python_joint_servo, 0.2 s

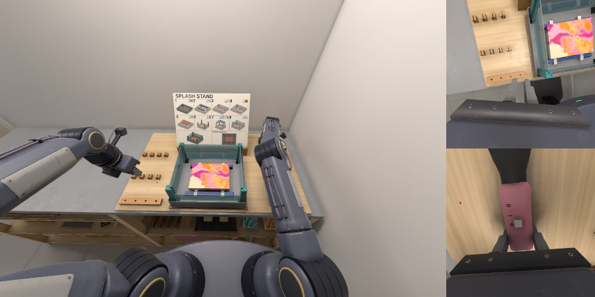R joints -10 81 -60 37 40 74 74, 676 -253 27, 0 -1 -100, -100 1 0, 44. L joints -26 -9 -35 114 -22 58 -18, 367 328 261, 25 -7 -97, -26 -96 0, 14. Torso joints 576. Base. Head 0 47. Camera 53 1 730, 68 0 -73, 0 -100 0
right.servo_j([-0.180, 1.408, -1.045, 0.644, 0.703, 1.284, 1.284])
right.gripper.move(0.044)
left.servo_j([-0.458, -0.161, -0.613, 1.991, -0.379, 1.008, -0.314])
left.gripper.move(0.014)
torso.move(0.576)
base.move(0.000, 0.000, 0.000)
head.move(-0.001, 0.820)

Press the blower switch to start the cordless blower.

right.servo_j([-0.178, 1.408, -1.045, 0.641, 0.702, 1.287, 1.284])
right.gripper.move(0.034)
